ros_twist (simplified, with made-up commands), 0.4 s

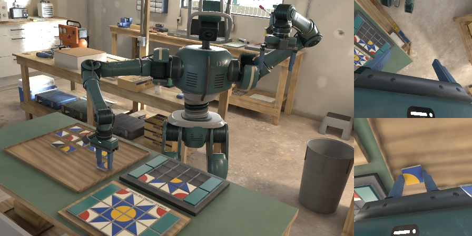R 415 -427 28, 0 1 -100, -57 -82 -1, 47. L 349 242 458, 1 0 -100, 0 100 0, 110. Base. Camera 1681 -238 750, -93 7 -37, 5 100 7

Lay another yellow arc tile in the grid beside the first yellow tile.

right_twist: {linear: {x: 0.056, y: 0.156, z: 0.090}, angular: {x: -0.01, y: 0.03, z: -0.03}}
right_gripper: {position: 0.042}
left_twist: {linear: {x: 0.000, y: 0.000, z: 0.000}, angular: {x: 0.00, y: 0.00, z: 0.00}}
left_gripper: {position: 0.110}
cmd_vel: {linear: {x: 0.000, y: 0.000}, angular: {z: 0.000}}
